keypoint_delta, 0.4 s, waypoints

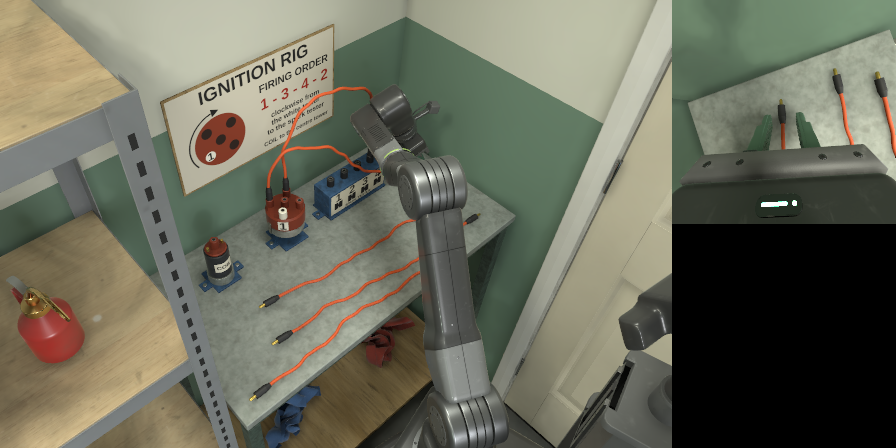R 220 1027 1142, 38 90 19, 45 0 -89, 34. Camera 1099, 1 74 67, 100 -1 0

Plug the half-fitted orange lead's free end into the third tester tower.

R511552509500502496496502508
